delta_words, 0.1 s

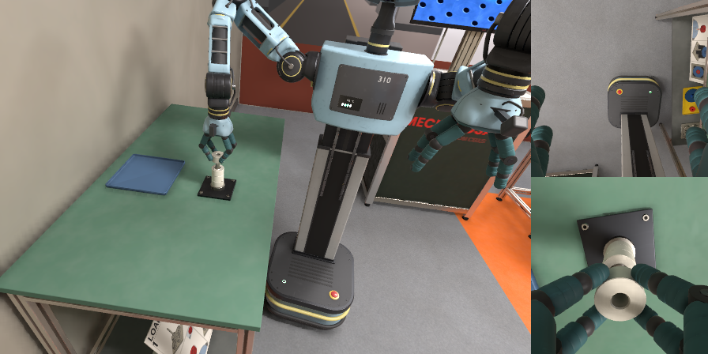R -102 494 798, 0 100 0, 97 1 -24, 16, tips 19 -15 130, 19 17 130, -19 18 130, -19 -17 131. L 351 247 423, 0 100 0, -97 0 24, 112, tips 19 66 131, 19 -66 131, -19 -66 131, -19 66 131. Base. Camera 627, 6 58 82, 100 -10 0

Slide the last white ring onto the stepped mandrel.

R left 1 down 10 close 15t499504499i500490497m500493498r500511496 L tipaway 0 B500500500
